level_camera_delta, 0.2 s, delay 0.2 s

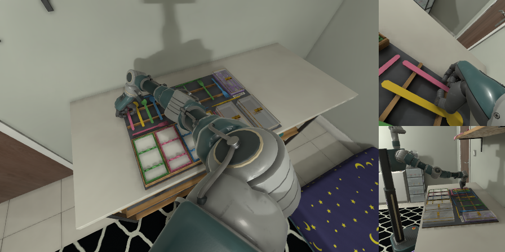R -321 644 512, 1 100 0, -90 1 -43, 9, tips 17 30 106, 18 64 108, 6 43 75, -10 40 66, -21 39 60. Base. Head -56 55. Camera 656, 0 82 57, 100 0 0

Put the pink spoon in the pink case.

R500500500500500500492t500505500i500495500m500500500r500500500l500500500 B500500500 E501500
